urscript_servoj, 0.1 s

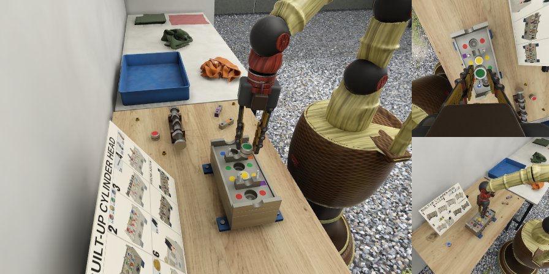R joints -22 -1 26 100 1 51 -54, 506 202 207, 7 4 -100, 97 -25 5, 33. Torso joints 161. Base. Camera 722 709 659, -15 -76 -63, -98 18 1
servoj([-0.3910, -0.0237, 0.4503, 1.7369, 0.0210, 0.8974, -0.9443])
rq_move(191)
set_torso([0.161])
set_base([0.000, 0.000, 0.0000])

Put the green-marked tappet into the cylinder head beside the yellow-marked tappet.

servoj([-0.3514, 0.0299, 0.4615, 1.7154, -0.0021, 0.9227, -0.9704])
rq_move(255)
set_base([0.000, 0.000, 0.0002])
